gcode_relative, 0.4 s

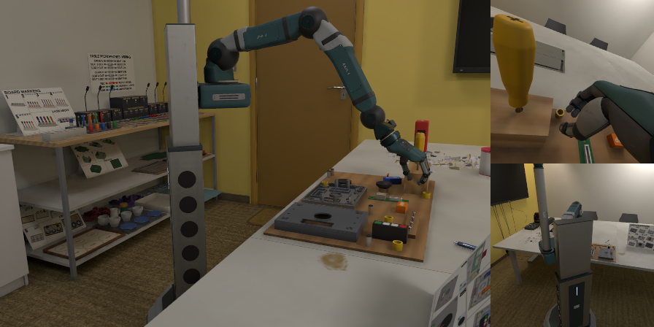R 598 -398 73, 29 16 -94, 46 -89 -1, 23, tips 15 28 124, 21 66 125, 4 66 126. Base. Camera -194 -1507 416, 21 95 -22, 98 -22 -1

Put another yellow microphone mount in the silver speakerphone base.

G91 G1 X25.7 Y-17.8 Z-15.5 A0.0 B0.0 C0.0 S22.6
